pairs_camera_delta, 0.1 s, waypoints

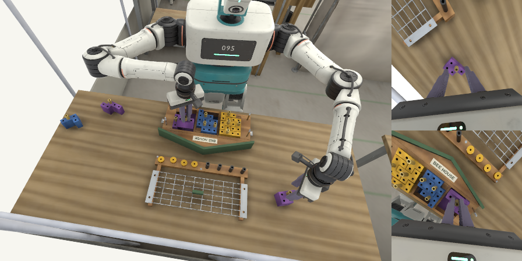R -43 -53 893, -4 50 86, -93 31 -22, 13. L 366 226 790, -4 50 87, 53 -72 44, 50. Base. Camera 878, 4 -50 -87

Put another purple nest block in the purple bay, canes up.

R: position x=+0 y=+2 z=+2 rotation rx=+0.0 ry=+0.2 rz=+0.3 grip=-13 | L: position x=-2 y=+6 z=+10 rotation rx=-0.1 ry=+0.4 rz=+0.4 grip=-20 | base forward=+0 left=+0 turn_left=+0.0
